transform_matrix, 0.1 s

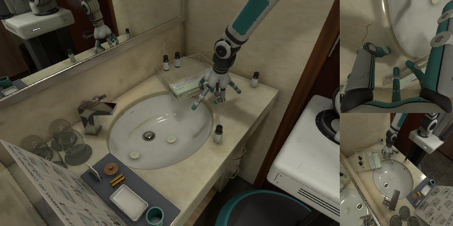R 504 -97 838, 19 -8 -98, 90 -39 21, 49, tips 0 -33 147, 113 -37 129, 19 26 147, -19 26 147, -113 -36 129. Base. Camera 149 565 1416, 50 -54 -68, -76 -65 -4
matrix: 0.403 0.895 0.191 0.504 0.915 -0.394 -0.085 -0.097 -0.001 0.208 -0.978 0.838; gripper: 0.049; thumb: 0.000 -0.033 0.147; index: 0.113 -0.037 0.129; middle: 0.019 0.026 0.147; ring: -0.019 0.026 0.147; little: -0.113 -0.036 0.129
base: 0.000 0.000 0.000

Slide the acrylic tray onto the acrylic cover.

matrix: 0.403 0.895 0.190 0.511 0.915 -0.394 -0.084 -0.100 -0.001 0.207 -0.978 0.837; gripper: 0.051; thumb: 0.000 -0.034 0.147; middle: 0.020 0.027 0.147; ring: -0.020 0.028 0.147; little: -0.112 -0.036 0.130
